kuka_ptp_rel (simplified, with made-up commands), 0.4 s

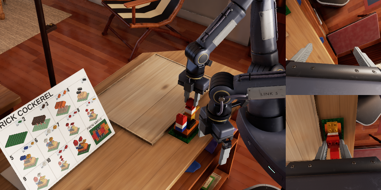R joints -12 6 -22 126 -24 48 -25, 325 -287 148, 0 0 -100, -50 87 0, 31. L joints -35 29 -6 87 -15 75 35, 444 41 268, 0 0 -100, 0 100 0, 110. Torso joints 512. Base. Camera 929 653 1084, -30 -71 -64, -92 38 1

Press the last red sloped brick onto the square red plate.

R: PTP_REL {A1 0.94, A2 2.05, A3 -0.43, A4 0.72, A5 0.07, A6 -3.01, A7 -0.44}
R: GRIP(0.0)
L: PTP_REL {A1 0.02, A2 0.07, A3 0.00, A4 -0.08, A5 0.01, A6 0.03, A7 -0.02}
